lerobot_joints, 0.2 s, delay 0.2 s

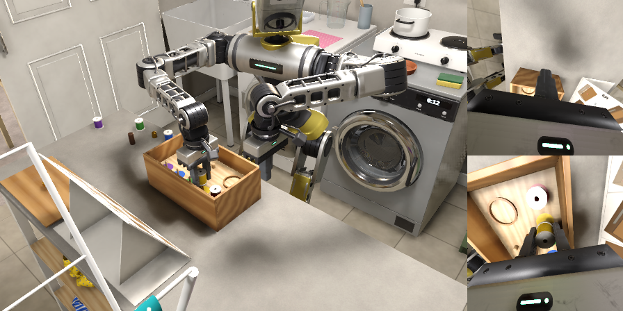R joints 94 12 -93 78 94 -89 -12, 477 -8 110, 0 0 -100, 98 -21 0, 31. L joints 120 39 -113 92 113 -86 -54, 473 197 202, 0 0 -100, 98 -20 0, 0. Torso joints 391. Base. Camera 1171 576 852, -67 -45 -59, -53 85 -5
{"right_j1.pos": 93.9, "right_j2.pos": 11.9, "right_j3.pos": -92.9, "right_j4.pos": 78.4, "right_j5.pos": 94.4, "right_j6.pos": -88.8, "right_j7.pos": -11.7, "right_grip.pos": 28, "left_j1.pos": 120.5, "left_j2.pos": 39.1, "left_j3.pos": -113.4, "left_j4.pos": 92.0, "left_j5.pos": 113.0, "left_j6.pos": -86.2, "left_j7.pos": -54.4, "left_grip.pos": 0, "t1.pos": 390.8, "forward.pos": 0.0, "left.pos": 0.0, "turn_left.pos": 0.0}

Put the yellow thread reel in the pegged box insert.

{"right_j1.pos": 92.8, "right_j2.pos": 11.9, "right_j3.pos": -93.5, "right_j4.pos": 78.8, "right_j5.pos": 93.2, "right_j6.pos": -87.6, "right_j7.pos": -11.4, "right_grip.pos": 23, "left_j1.pos": 120.5, "left_j2.pos": 39.2, "left_j3.pos": -113.4, "left_j4.pos": 91.9, "left_j5.pos": 113.0, "left_j6.pos": -86.2, "left_j7.pos": -54.4, "left_grip.pos": 0, "t1.pos": 390.8, "forward.pos": 0.0, "left.pos": -0.1, "turn_left.pos": 0.0}
